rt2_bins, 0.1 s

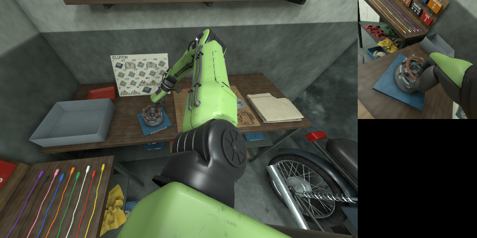R 410 -498 106, 2 1 -100, 67 74 2, 4, tips 15 33 124, 16 59 125, 7 45 63, -10 43 56. Base. Head -66 52. Camera 80 -69 669, 25 -56 -79, -91 -41 0

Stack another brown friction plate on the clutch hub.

0 128 128 128 128 128 129 255 128 128 128 128 128 128 128 128 128 128 128 128 128 128 128 128 128
